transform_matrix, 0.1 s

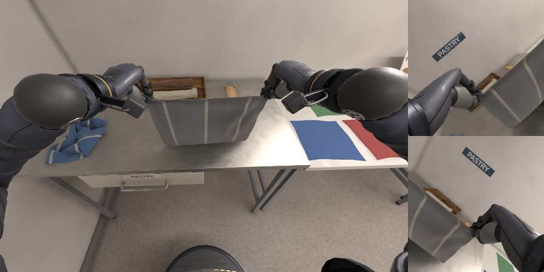R 490 -194 1190, 49 12 -86, 84 21 50, 0, tips 13 42 124, 21 50 126, 2 47 126, -12 47 122, -27 49 109. L 494 127 1190, 49 -13 -86, -83 23 -50, 0, tips 13 -39 124, 21 -49 125, 5 -50 126, -12 -47 122, -28 -49 109. Base. Head -3 49. Camera 128 -4 1438, 66 -3 -75, -5 -100 0
right matrix: -0.242 0.838 0.489 0.490 0.970 0.208 0.124 -0.194 0.002 0.504 -0.864 1.190; gripper: 0.000; thumb: 0.013 0.042 0.124; index: 0.021 0.050 0.126; middle: 0.002 0.047 0.126; ring: -0.012 0.047 0.122; little: -0.027 0.049 0.109
left matrix: -0.267 -0.833 0.485 0.494 -0.964 0.232 -0.134 0.127 -0.001 -0.503 -0.864 1.190; gripper: 0.000; thumb: 0.013 -0.039 0.124; index: 0.021 -0.049 0.125; middle: 0.005 -0.050 0.126; ring: -0.012 -0.047 0.122; little: -0.028 -0.049 0.109
base: 0.000 0.000 0.000
head: -0.052 0.851

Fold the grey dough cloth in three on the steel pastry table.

right matrix: -0.242 0.839 0.488 0.491 0.970 0.209 0.122 -0.194 0.000 0.503 -0.864 1.191; thumb: 0.019 0.072 0.109; index: 0.019 0.031 0.117; middle: 0.005 0.038 0.121
left matrix: -0.268 -0.833 0.484 0.494 -0.963 0.233 -0.133 0.127 -0.002 -0.502 -0.865 1.190; thumb: 0.019 -0.069 0.110; index: 0.019 -0.031 0.117; middle: 0.005 -0.040 0.121
